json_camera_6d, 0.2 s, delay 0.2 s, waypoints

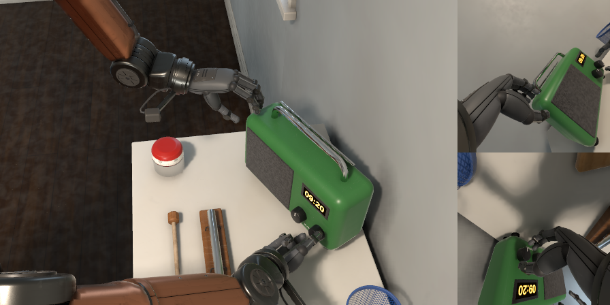R 135 145 876, 75 -49 45, -32 32 89, 36, tips 13 15 104, 20 63 105, 6 63 105, -8 34 55. L 31 -72 939, 63 60 49, -76 34 56, 37, tips 12 -13 105, 18 -61 105, 3 -64 106, -10 -59 102. Camera 801, -1 -68 -74
{"right": {"position": [0.135, 0.145, 0.876], "rotation": [0.580, 0.811, -0.078, -0.325, 0.318, 0.891], "gripper": 0.036, "thumb": [0.013, 0.015, 0.104], "index": [0.020, 0.063, 0.105], "middle": [0.006, 0.063, 0.105], "ring": [-0.008, 0.034, 0.055]}, "left": {"position": [0.031, -0.072, 0.939], "rotation": [-0.166, 0.726, -0.667, -0.758, 0.338, 0.557], "gripper": 0.037, "thumb": [0.012, -0.013, 0.105], "index": [0.018, -0.061, 0.105], "middle": [0.003, -0.064, 0.106], "ring": [-0.010, -0.059, 0.102]}}

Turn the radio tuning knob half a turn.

{"right": {"position": [0.112, 0.145, 0.851], "rotation": [0.581, 0.810, -0.078, -0.326, 0.320, 0.890], "gripper": 0.036, "thumb": [0.013, 0.015, 0.104], "index": [0.020, 0.064, 0.105], "middle": [0.006, 0.063, 0.105], "ring": [-0.008, 0.034, 0.054]}, "left": {"position": [0.009, -0.098, 0.919], "rotation": [-0.169, 0.723, -0.669, -0.758, 0.338, 0.557], "gripper": 0.049, "thumb": [0.012, -0.008, 0.105], "index": [0.018, -0.069, 0.105], "middle": [0.003, -0.070, 0.106], "ring": [-0.010, -0.070, 0.102]}}
